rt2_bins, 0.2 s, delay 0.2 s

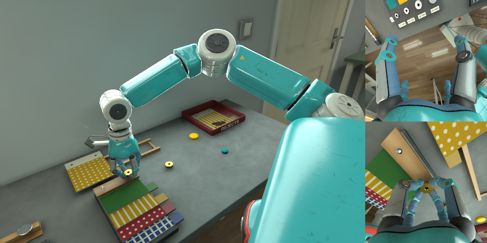R 523 -80 55, 0 1 -100, -25 -97 -1, 19, tips 0 -15 123, 16 0 123, 0 17 123, -16 0 123. L 428 358 320, 0 0 -100, 0 -100 0, 126, tips 0 73 123, 73 0 123, 0 -73 123, -73 0 123. Base. Camera 118 292 519, 43 -75 -50, -88 -48 -4

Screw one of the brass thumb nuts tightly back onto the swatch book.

0 128 128 128 129 128 212 201 128 125 128 130 128 128 128 131 128 126 128 128 128 128 128 128 128 128 0 128 128 128 128 128 128 128 128 128 128 128 128 128 128 128
